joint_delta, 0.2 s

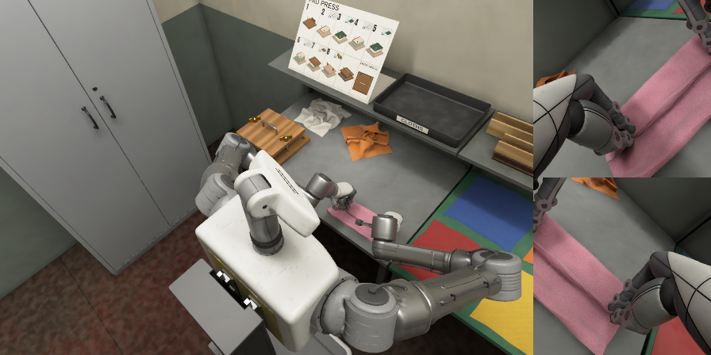R joints 64 36 -105 111 14 -67 107, 548 -25 811, 0 0 -100, 98 21 0, 0, tips 17 42 135, 27 52 135, 8 51 135, -11 47 60. L joints 43 53 -84 116 9 -60 85, 547 162 809, 0 0 -100, -98 21 0, 0, tips 17 -41 135, 26 -54 136, 7 -52 135, -11 -47 60. Torso joints 786. Base. Camera -159 -349 2050, 37 53 -76, 71 -69 -14

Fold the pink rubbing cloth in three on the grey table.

R506503504504508500496501t503523491i496490496m497491495r500499500 L509501503499513501494500t503476491i496512495m500509495r500501500 B500500500
